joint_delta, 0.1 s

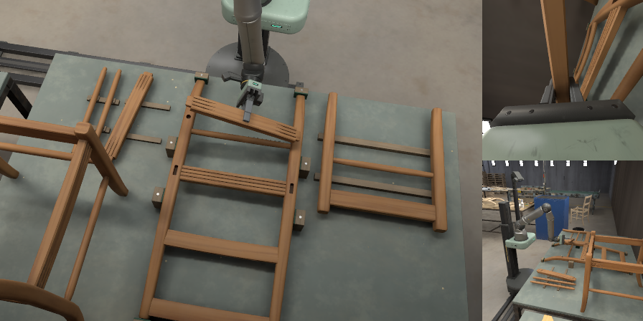R joints -2 51 10 131 6 -91 65, 605 84 191, 100 5 0, 1 -30 -95, 24. Torso joints 407. Camera 1312 177 1386, -43 -6 -90, -20 98 3

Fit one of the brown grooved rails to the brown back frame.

R471451485471525573416476
